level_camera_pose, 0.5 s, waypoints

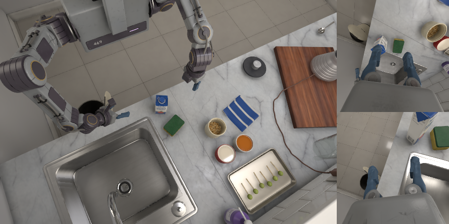R -138 861 302, 51 65 56, 82 -17 -55, 72. L 155 726 383, 0 100 0, 64 0 -77, 48. Base. Camera 1902, 9 94 33, 100 -9 0
R465715325551565556582483445072 L539681346500600500564500423048 B500500500

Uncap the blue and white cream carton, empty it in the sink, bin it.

R485726335588538529536488407072 L521691342500600500505500400048
